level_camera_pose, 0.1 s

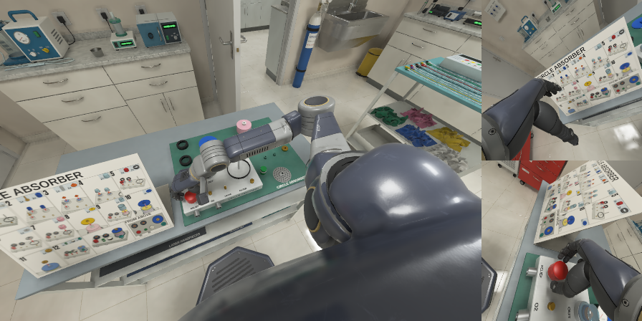R -180 540 235, 0 100 -1, -100 0 -3, 50, tips 15 14 124, 24 79 125, 6 79 125, -10 40 66, -21 39 60. L -464 321 -12, 0 100 0, 50 0 -86, 96, tips 15 12 123, 21 -106 124, 4 -106 125, -13 -107 122, -28 -104 102. Base. Head -30 54. Camera 630, 0 81 59, 100 0 0
R455635309500600499400500497050t500500500i500500500m500500500r500500500l500500500 L384580247500600500550500414096t500500500i500500500m500500500r500500500l500500500 B500500500 E500500

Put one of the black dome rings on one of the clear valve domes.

R454631311500600500400500494065t500492500i500509500m500509500
